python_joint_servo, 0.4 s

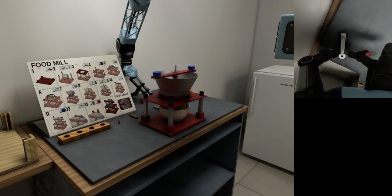R joints 3 78 -30 63 38 50 128, 853 -258 43, -3 -1 -100, -97 -25 3, 26, tips 0 -26 158, 30 123 159, 0 23 160, -30 125 157. Torso joints 686. Base. Camera 175 722 393, 47 -83 -29, -87 -50 0
arm.servo_j([0.045, 1.357, -0.527, 1.093, 0.667, 0.874, 2.240])
arm.gripper.move(0.026)
arm.move_thumb(0.000, -0.026, 0.158)
arm.move_index(0.030, 0.123, 0.159)
arm.move_middle(0.000, 0.023, 0.160)
arm.move_ring(-0.030, 0.125, 0.157)
torso.move(0.686)
base.move(0.000, 0.000, 0.000)

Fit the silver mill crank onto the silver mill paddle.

arm.servo_j([0.050, 1.373, -0.527, 1.081, 0.672, 0.871, 2.255])
arm.gripper.move(0.025)
arm.move_index(0.030, 0.125, 0.156)
